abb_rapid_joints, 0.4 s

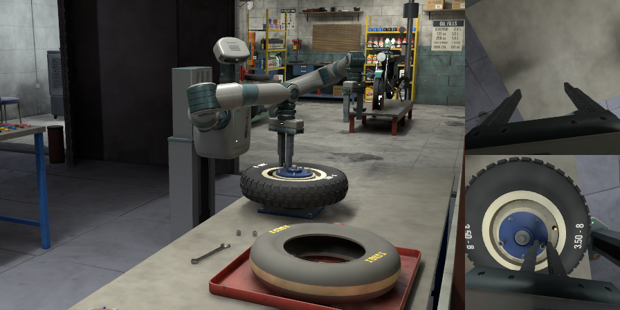R joints 125 65 -111 130 -73 89 -6, 440 -330 915, 0 0 -100, -93 38 0, 22. L joints 113 47 -89 104 -69 103 -134, 554 258 1015, 0 -1 -100, -24 -97 1, 114. Torso joints 545. Base. Camera 1076 -2225 1354, -40 89 -20, 91 41 0
T_ROB_R: MoveAbsJ [124.5,64.6,-111.0,129.5,-72.5,89.0,-5.8], vmax, fine, tool0;
T_ROB_R: g_MoveTo 22.1;
T_ROB_L: MoveAbsJ [113.2,46.5,-88.6,104.2,-69.5,103.0,-133.8], vmax, fine, tool0;
T_ROB_L: g_MoveTo 113.8;
Set_torso [544.7];
Set_base [0.0,0.0,0.0];

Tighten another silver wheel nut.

T_ROB_R: MoveAbsJ [121.4,65.0,-107.1,129.3,-72.7,90.8,-65.3], vmax, fine, tool0;
T_ROB_L: MoveAbsJ [113.3,46.5,-88.6,104.2,-69.4,103.0,-133.8], vmax, fine, tool0;
Set_torso [543.9];
